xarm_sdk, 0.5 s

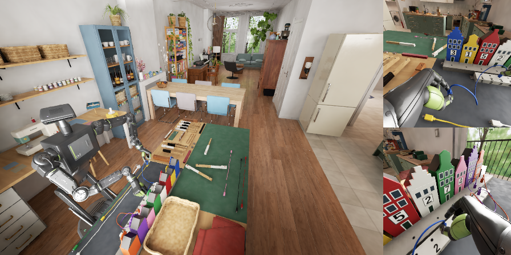R 623 -18 71, 55 29 -78, 49 -87 2, 10, tips 15 29 124, 15 65 125, 7 44 74, -10 40 66, -21 39 60. L 466 240 100, 26 -57 -78, -91 -42 1, 0, tips 15 -38 123, 16 -61 126, 6 -45 63, -10 -43 56, -22 -42 51. Base. Camera 1186 -653 1077, -27 82 -51, 95 31 -2
right.set_servo_cartesian([623.2, -18.0, 70.6, 178.5, -38.6, 30.2])
right.set_gripper_position(87)
right.move_thumb(15.1, 29.3, 124.3)
right.move_index(15.0, 64.7, 125.3)
right.move_middle(6.6, 43.6, 73.9)
right.move_ring(-9.6, 40.0, 65.7)
right.move_little(-21.3, 39.1, 59.6)
left.set_servo_cartesian([465.9, 240.1, 100.0, 179.4, -39.0, -64.9])
left.set_gripper_position(1)
left.move_thumb(15.3, -37.8, 123.4)
left.move_index(16.2, -60.5, 126.0)
left.move_middle(6.3, -45.4, 62.8)
left.move_ring(-10.1, -43.1, 55.7)
left.move_little(-22.0, -42.1, 50.9)
base.move(0.0, 0.0, 0.0)

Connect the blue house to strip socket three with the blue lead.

right.set_servo_cartesian([572.2, -37.0, 120.0, 179.0, -38.3, 35.2])
right.set_gripper_position(88)
right.move_thumb(14.8, 28.7, 124.0)
right.move_index(15.0, 64.0, 125.0)
right.move_middle(6.5, 43.7, 74.1)
right.move_ring(-9.7, 40.1, 65.7)
right.move_little(-21.1, 39.1, 59.7)
left.set_servo_cartesian([482.2, 243.0, 113.4, 179.2, -39.0, -60.4])
left.set_gripper_position(0)
left.move_thumb(17.0, -49.7, 119.3)
left.move_index(17.9, -47.6, 122.0)
left.move_middle(6.3, -45.5, 62.8)
left.move_ring(-10.2, -43.4, 55.4)
left.move_little(-21.6, -42.1, 51.1)
